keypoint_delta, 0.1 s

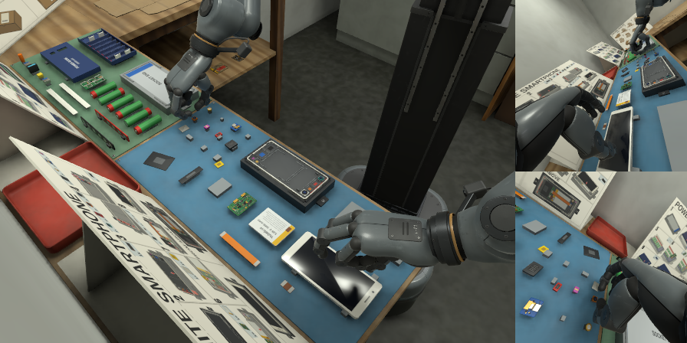R -149 578 704, 1 100 0, -80 1 -60, 4, tips 17 32 108, 25 60 109, 6 44 75, -13 40 66. L 134 530 312, -33 94 8, 91 34 -23, 60, tips 17 -8 124, 27 -84 125, 6 -85 124, -13 -41 67. Camera 604, 0 74 67, 100 1 0

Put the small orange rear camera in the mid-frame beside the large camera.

R500500500504501502496501497t500500500i500500500m500500500r500500500 L500500500504502499496498501t500501500i500500500m500500500r500500500
